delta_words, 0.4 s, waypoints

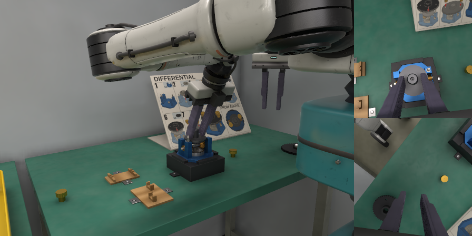R 303 168 887, 0 100 0, -90 0 43, 32. L 55 229 799, -24 90 37, 84 0 54, 34. Base. Camera 351, 0 23 97, 100 1 0

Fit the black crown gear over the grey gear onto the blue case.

R right 41 down 38 away 26 tipnear 4 ccw 9 open 24 L left 13 up 44 near 7 tipnear 2 cw 1 B500500500
